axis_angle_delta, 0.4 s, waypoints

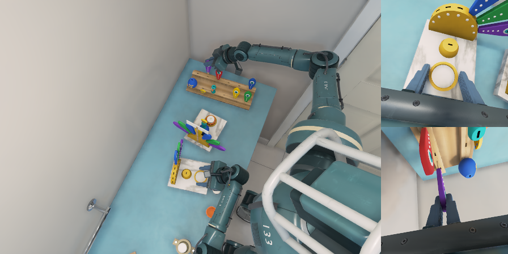R 524 -552 140, 71 3 -71, -3 100 1, 8. L 351 -85 33, 65 15 -75, 22 -98 0, 57. Base. Camera 253 124 1163, 19 -32 -93, -91 -42 -4

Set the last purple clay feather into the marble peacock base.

right position: 0.8 7.7 4.0; rotation: -0.71 0.37 0.59 13.8; gripper: 0.0
left position: -0.1 0.1 -0.9; rotation: -0.02 0.97 -0.25 0.7; gripper: 4.7
